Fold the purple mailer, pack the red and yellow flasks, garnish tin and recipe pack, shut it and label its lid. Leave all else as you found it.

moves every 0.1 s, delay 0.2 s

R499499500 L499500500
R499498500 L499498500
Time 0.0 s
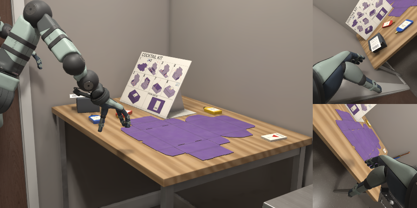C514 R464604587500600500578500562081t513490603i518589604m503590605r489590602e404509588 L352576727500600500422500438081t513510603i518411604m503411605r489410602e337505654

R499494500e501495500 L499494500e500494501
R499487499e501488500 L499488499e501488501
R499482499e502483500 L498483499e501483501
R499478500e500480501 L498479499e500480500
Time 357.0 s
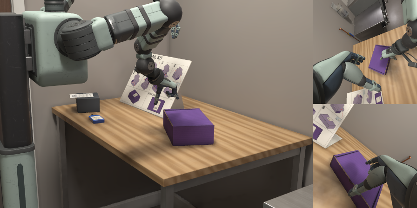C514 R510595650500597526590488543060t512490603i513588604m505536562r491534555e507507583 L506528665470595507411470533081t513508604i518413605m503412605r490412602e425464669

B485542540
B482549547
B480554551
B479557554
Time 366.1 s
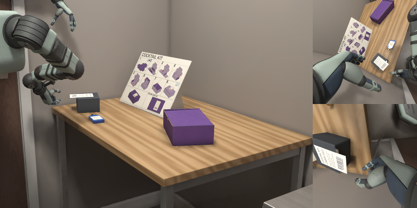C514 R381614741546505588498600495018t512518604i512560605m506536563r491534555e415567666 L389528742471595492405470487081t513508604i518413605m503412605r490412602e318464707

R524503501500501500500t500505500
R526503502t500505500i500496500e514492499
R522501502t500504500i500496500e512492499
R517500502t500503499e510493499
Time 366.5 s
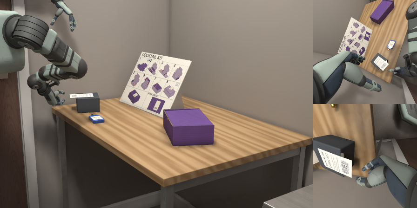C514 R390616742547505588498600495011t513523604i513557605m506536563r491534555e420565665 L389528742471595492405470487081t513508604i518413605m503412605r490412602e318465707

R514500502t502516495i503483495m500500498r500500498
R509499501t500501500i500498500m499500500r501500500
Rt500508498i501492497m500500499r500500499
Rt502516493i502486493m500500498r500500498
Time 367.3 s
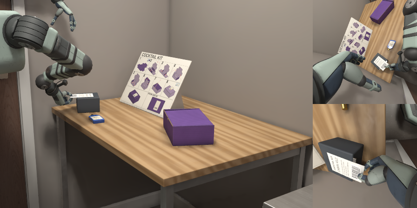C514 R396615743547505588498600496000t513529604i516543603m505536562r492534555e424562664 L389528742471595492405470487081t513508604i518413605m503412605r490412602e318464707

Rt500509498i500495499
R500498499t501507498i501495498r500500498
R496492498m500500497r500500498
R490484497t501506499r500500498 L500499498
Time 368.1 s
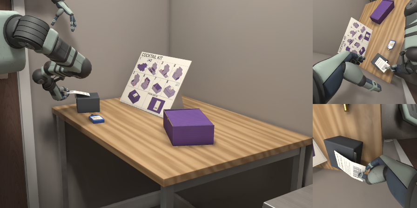C514 R390606742547506588498600495000t513534603i514544603m505537556r492534551e421567663 L389528742471595492405470487081t513508604i518413605m503412605r490412602e318464707

Rt500503499m500501498r500501498
hold
R501499499t500504499i500496499r500501499
Rr500501499
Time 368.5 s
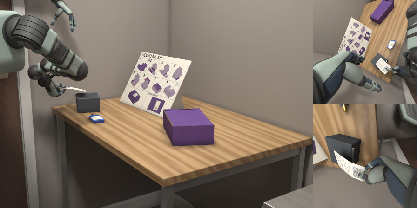C514 R388605742547506588498600495000t513534603i515544604m505537553r492535548e420568663 L389528742471595492405470487081t513508604i518413605m503412605r490412602e318464707

hold
R500498498t501505498i501495498
hold
hold
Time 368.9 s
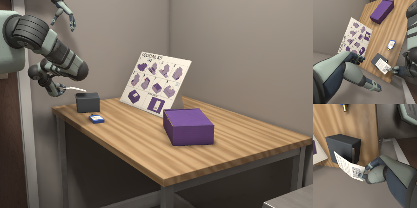C514 R389604741547505588498600495000t513534603i514544604m505538553r492536547e420568663 L389528742471595492405470487081t513508604i518413605m503412605r490412602e318464707

Rt500505499i501495498
hold
R508496494499497502500
R524490484497492505500
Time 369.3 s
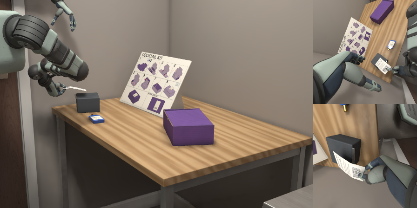C514 R389604741547505588498600495000t513534604i514543604m505538553r492536547e420568663 L389528742471595492405470487081t513508604i518413605m503412605r490412602e318464707

R535485476497488507500e541507464
R539483475497486507500e540502463
R538483476496486507500e536497464
R538484476496487507500
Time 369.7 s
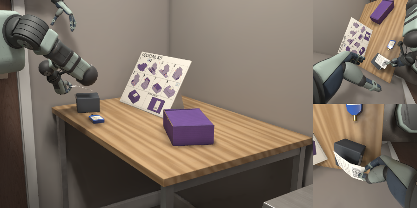C514 R401599733532513594490599490000t512534604i514544604m505538553r492536547e435571649 L389528742471595492405470487081t513508604i518413605m503412605r490412602e318465707

R537484476496487507500e541477463
R537484477496487507500e540470462
R529487482497490505500
R513493491499495503500
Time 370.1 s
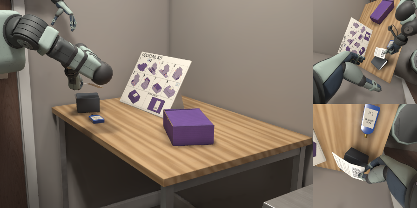C514 R418593723510521597482597481000t512534604i514544604m505538553r492536547e452562632 L389528742471595492405470487081t513508604i518413605m503412605r490412602e318464707

hold
hold
hold
hold
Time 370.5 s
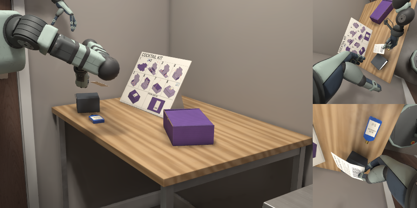C514 R421591721505522597480596480000t512534604i514544604m505538553r492536547e455560627 L389528742471595492405470487081t513508604i518413605m503412605r490412602e318464707

hold
R499500500
hold
hold
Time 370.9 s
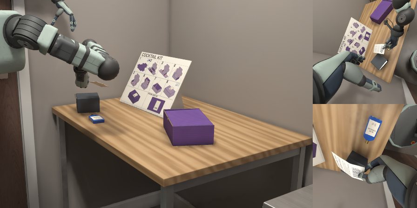C514 R421591721505522597480596480000t512534604i514544604m505538553r492536547e455560628 L389528742471595492405470487081t513508604i518413605m503412605r490412602e318464707

R499500500
hold
B500500499
B502498494
B506494484
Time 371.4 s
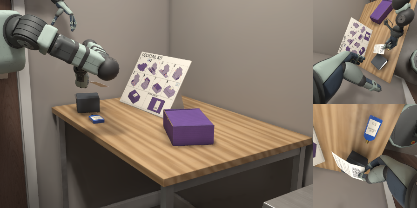C514 R421591721505522597480596480000t512534604i514544604m505538553r492536547e455560628 L389528742471595492405470487081t513508604i518413605m503412605r490412602e318464707

B511489472
B515484461
B518480452
B522477443
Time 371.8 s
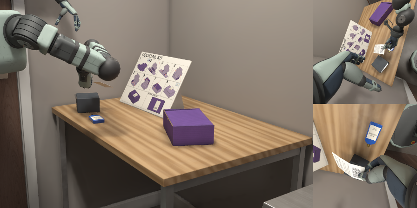C514 R431591717512522597480596481000t512534604i514544604m505538553r492536547e461560620 L400528740471596494405471493081t513508604i518413605m503412605r490412602e331464709

B524474435
R499499498 B525472430
B527470426
B528469424
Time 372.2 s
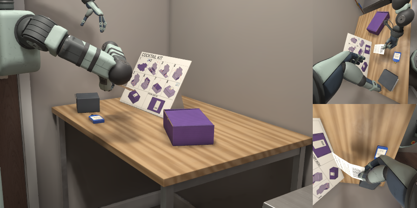C514 R461591700529522593476596485000t512534604i514544604m505538553r492536547e473560598 L436528728470595499405470511081t513508604i518413605m503412605r490412602e363464710

B528469423
B527470425
B526470428
B525472432
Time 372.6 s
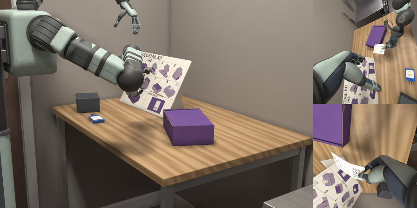C514 R494592671550522584473596491000t512534604i514544604m505538553r492536547e481560569 L476528704470595506410470532081t513508604i518413605m503412605r490412602e400464704

B522475439
B520479446
B517483455
B513487466
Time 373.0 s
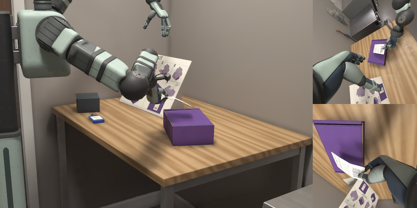C514 R516591640565522572472596497000t512534604i514544604m505538553r492536547e483560544 L505528676472595512419470550081t513508604i518413605m503412605r490412602e429464692

B509491477
B504495489
hold
hold
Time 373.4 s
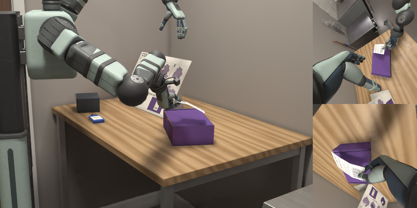C514 R524592624572522566472596499000t512534604i514544604m505538553r492536547e482560534 L516528661474595515424470557081t513508604i518413605m503412605r490412602e440464686

hold
hold
hold
hold
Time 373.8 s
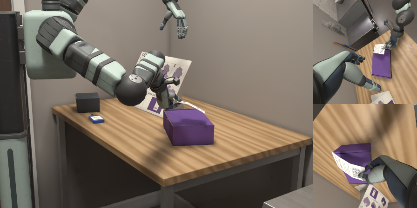C514 R523591625572522566472596499000t512534604i514544604m505538553r492536547e482560534 L515528662474595515424470557081t513508604i518413605m503412605r490412602e440464686

hold
hold
hold
R499499502500499501500 L500502501500501499500t500499500r500501500
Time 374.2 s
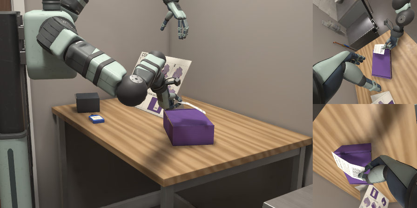C514 R524591624572522566472596499000t512534604i514544604m505538553r492536547e482560534 L516528661474595515424470557081t513508604i518413605m503412605r490412602e440464686

R500498511500494505500 L505517501498507498500t500493501i500503500m500504500r500504500
R500496522501489510500t502505498i501494498e515486517 L510533503496512496500t500490501i500507500m500507500r500507500
R500490529501487512500e520478522 L514541505495514494500t500488500i500509500m500510500r500510500
R499487530500487512500e521474525 L515542505495515494500t500489500i500508499m500511500r500511500
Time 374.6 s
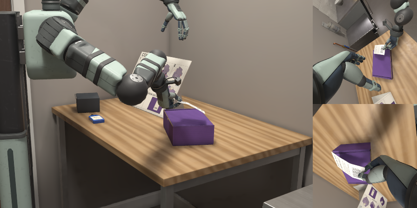C514 R523591628567525570467594498000t512534604i514544604m505538553r492536547e486557538 L517533661477596515427473563077t513504604i517416606m504415605r490414602e444467689

R500498526500489510500e514485525 L513540504495516494500t500489500i500507499m500511500r500511500
R503509521500492507500e507497522 L513540503495516494500i500508500m500511500r500510500
R502509511501496504500 L515540503495515494500t500493500i500510500m500507500r500505500
R500503503 L516540504495515494500i500505500m500505500r500505500
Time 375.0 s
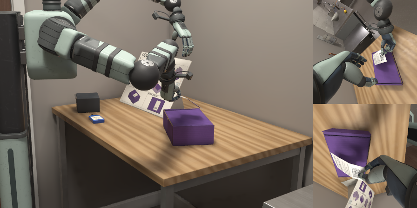C514 R524590641548534581452588491000t513534604i515543604m505538553r492536547e492551548 L525552663488599511443484580050t513490605i517427605m504428605r490428602e453478695

R499500500500500500500 L515540503495515494500i500505500m500504500r500504500
L515540503495515494500t500492499i500505500r500504500
L515540504495515494500t500501500i500501500m500501500r500501500
L514541504496514494500t500496500i500503500m500502500r500501500
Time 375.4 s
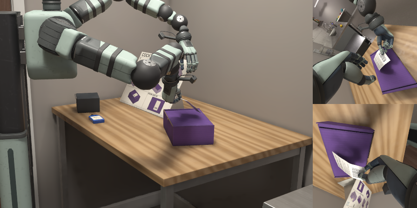C514 R524591643545535582451587491000t513534604i515543604m505538553r492536547e492551549 L534572665500600504465496594035t513484604i517436605m504436605r490435602e463494698

L511544503497509496500t500503500i500499500m500501500
L507542502
L503527501i500499500m500499500
hold
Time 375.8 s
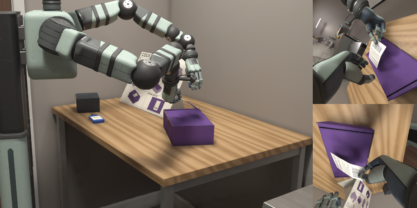C514 R524591643545535582451587491000t513534604i515543604m505538553r492536547e492551549 L539589666505600499478502598034t513483604i517437605m504437605r490436602e470513697

L498499499
hold
hold
hold
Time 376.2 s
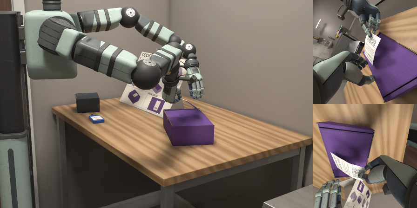C514 R524591643546535582451587491000t513534604i515543604m505538553r492536547e492551549 L540593666505600499478502598036t513485604i517436605m504436605r490436602e470515696

L499499500
L499499501
hold
hold
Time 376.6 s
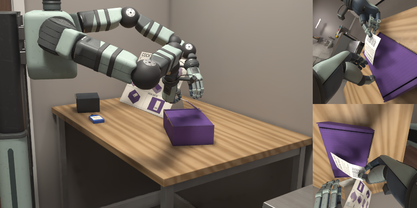C514 R524591643545535582451587491000t513534604i515543604m505538553r492536547e492551549 L540593666505600499478502598036t513485604i517436605m504436605r490436602e470515696

hold
R499510499 L499505483
R500520498 L500511466
R500521497 L500514459
R499517498 L500514461
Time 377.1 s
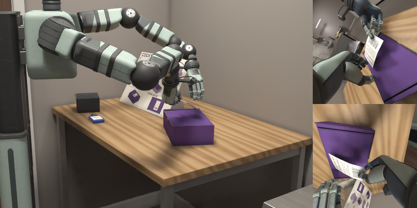C514 R524596643545535582451587490000t513534604i515543604m505538553r492536547e491553549 L541596659505600499478502598036t513485604i517436605m504436605r490436602e472517693

R498515499 L499518474
R498512500 L498522487
R499507501 L497522495
L497518498
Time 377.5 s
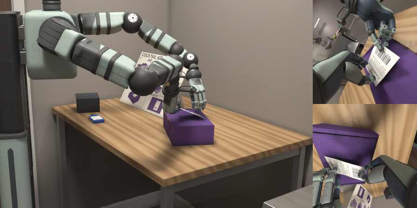C514 R524603642546535582451587491000t513534604i515543604m505538553r492536547e490556548 L541605647505600499478502598036t513485604i517436605m504436605r490436602e474523686

L497515498
L497512499
R498499500500499500500 L497510500
Rt500505498i501493497
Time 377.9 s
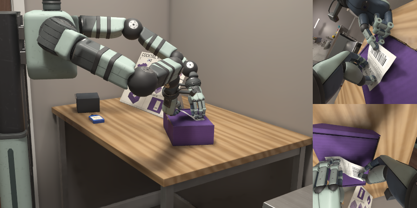C514 R525604642546535582451587491000t514534604i515543604m505538553r492536547e490556548 L541610646506600499478502598037t513486604i517437605m504436605r490436602e475527684

Lt499498500
Li500499500
Lt499497501
Lt500496500i500501500m500501500
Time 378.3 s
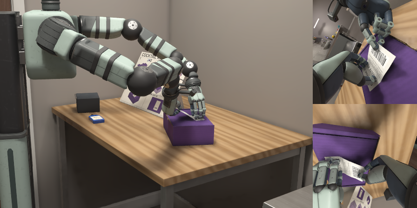C514 R524604642545535582451587490000t514534604i515543604m505538553r492536547e490556549 L541610646506600500478502598037t513487604i517437605m504436605r490436602e475528684

Rt499504499i500496498 L497509501t500491500i500504500m500503500
Rt500501500i500498500 L497508501t500486498i500507499m500504499
Rt500499500i500501500 L497507501t500487498
Lt500490499i500505500m500501500
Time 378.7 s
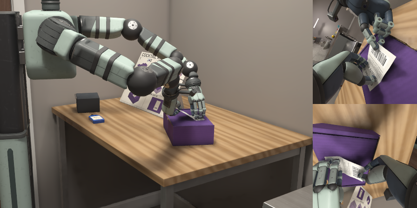C514 R524604642545535582451587490000t514533604i515543604m505538553r492536547e490556549 L541610646506600500478501598035t513485604i518437605m504438605r490436602e475528684

Rt500499500i500502500 Lt500498500i500502500m500499500
R499499501t500499500 Lt500502500i500500501
Rt500497500i500503500 Lt500504500i500499500m500498500
Rt500493500i499509500m500499503r500499502 Lt500504501
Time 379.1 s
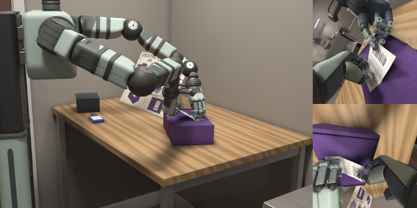C514 R524604642545535582451587490000t514532604i515544604m505538553r492536547e490556548 L541610646506600499478502598025t513477603i518440605m504439604r490436602e475528684

R498499500t499489500i498516500m500499506r500499504 Lt500505501i500498500
R493498500t499489500i497518500m500499506r500498505
R486497499i497515500m500500505r500499505 Li500498501
R482497499i497510500m500500503r500500504 Lt499505502i500498501
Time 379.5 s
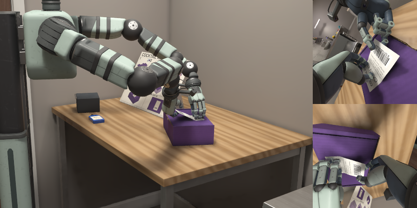C514 R523603642545535582451587490016t513521604i514562605m505536559r492534552e490556548 L541610646506600499478502598027t515478603i518439605m504438605r490436602e475528684

R481496496i499502500m500500502 Lm500499501
R473492488i501495501e493504484 Lt498506501
R466489478i501493501m500500501r500500501e490503474 L497505502i500499500
R476489464e487496463 L497497502
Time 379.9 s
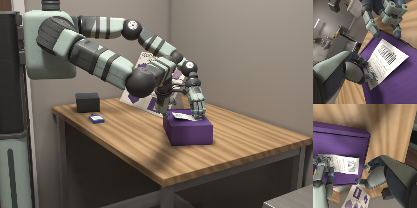C514 R514601639545535582451587490020t513518604i512566605m505536562r492534555e488557543 L541610646506600499478502598028t514478603i518438605m504437605r490436602e475528684

R489491452e483490456 L496488501
R496492447e478486451 L490484499t499505501i500499500
R495493450e476485456 L481488498i500499500
R496495470 L476495498
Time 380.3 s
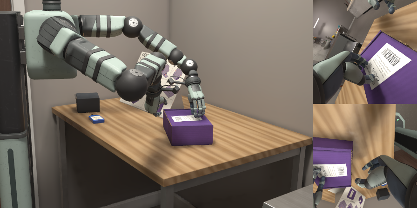C514 R508597620545535582451587490018t513518604i512561606m505536562r492534555e480554525 L539607646505600499478502598034t513484604i518437605m504436605r490436602e474522686

R498498491 L477502498e496491511
L487509500e498503507
L496512502e501509499
L499511500e502511497
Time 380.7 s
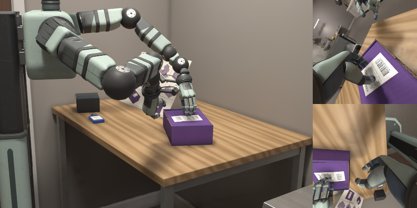C514 R507596612545535582451587490018t513518604i512561606m505536562r492534555e476551518 L531607645506600499478502598036t512486605i518437605m504436605r490436602e473517690

L498507499
L498503500t500499500
L498501501
L499495501t501498500
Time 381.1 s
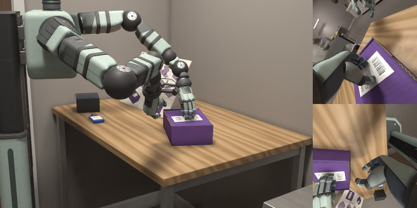C514 R507596612545535582451587490018t513518604i512561606m505536562r492534555e476551518 L531610645506600500478502598037t512486605i518437605m504436605r490436602e473519689

L498488501
L490485499
L480488498
L477496498
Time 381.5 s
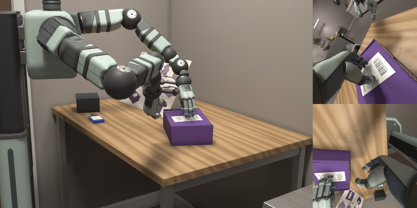C514 R507596612545535582451587490018t513518604i512561606m505536562r492534555e476551518 L529606645505600499478502598036t512485605i518437605m504436605r490436602e472515690

L478503498
L487509499
L495512500
L498511500
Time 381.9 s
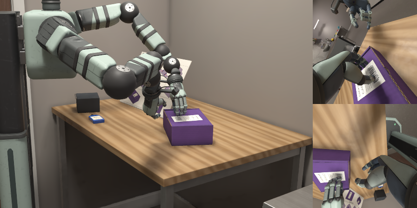C514 R507596612545535582451587490018t513518604i512561606m505536562r492534555e476551518 L521607644506600499478502598036t512485605i518437605m504436605r490436602e471511692

L499507500
hold
L498500501
L499491501
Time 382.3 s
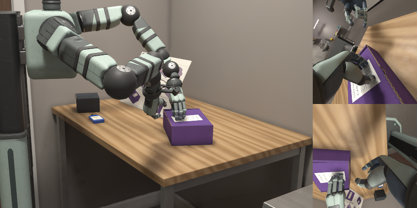C514 R507596612545535582451587490018t513518604i512561606m505536562r492534555e476551518 L521610644506600499478502598036t512485605i518437605m504436605r490436602e471513692

L499480503t501500500
L497470512
L496464523
L495464531
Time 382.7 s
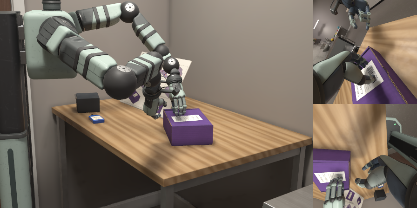C514 R507596612545535582451587490018t513518604i512561606m505536562r492534555e476551518 L521603646505600499478502598035t513485605i518437605m504436605r490436602e469507694

R499499501 L493468534
L492474538
L490479540
L489481542
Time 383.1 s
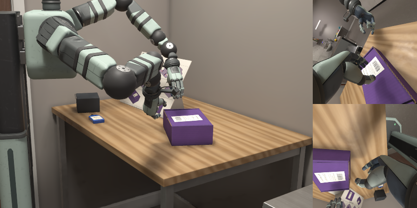C514 R507596612545535582451587490018t513518604i512561606m505536562r492534555e476551518 L518589661506600499478502598035t513485605i518437605m504436605r490436602e461496703

L490482540
L493489524
hold
hold
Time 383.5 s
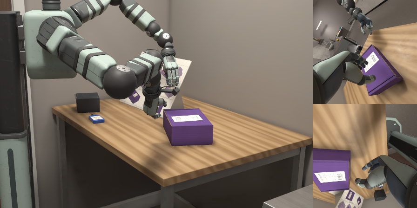C514 R507596612545535582451587490018t513518604i512561606m505536562r492534555e476551518 L515582676506600499478503598035t513485605i518437605m504436605r490436602e454492710

hold
hold
L499499500
hold
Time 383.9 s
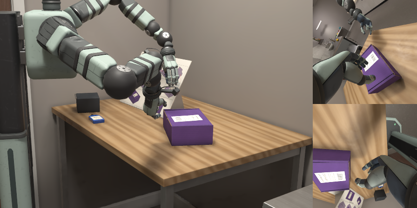C514 R507596612545535582451587490018t513518604i512561606m505536562r492534555e476551518 L515582676505600499478502598035t513485605i518437605m504436605r490436602e454492710

hold
R499499500
hold
hold
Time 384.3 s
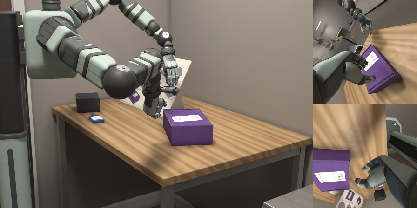C514 R507596612545535582451587490018t513518604i512561606m505536562r492534555e476551518 L515582676505600499478502598035t513485605i518437605m504436605r490436602e454492710

hold
hold
hold
hold
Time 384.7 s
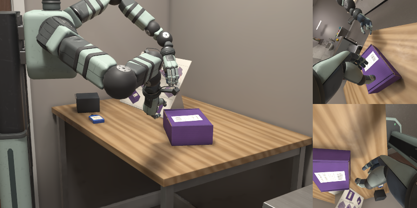C514 R507596612545535582451587490018t513518604i512561606m505536562r492534555e476551518 L515582676505600499478502598035t513485605i518437605m504436605r490436602e454492710

hold
hold
hold
hold
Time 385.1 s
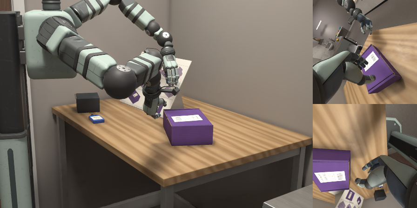C514 R507596612545535582451587490018t513518604i512561606m505536562r492534555e476551518 L515582676505600499478502598035t513485605i518437605m504436605r490436602e454492710

done
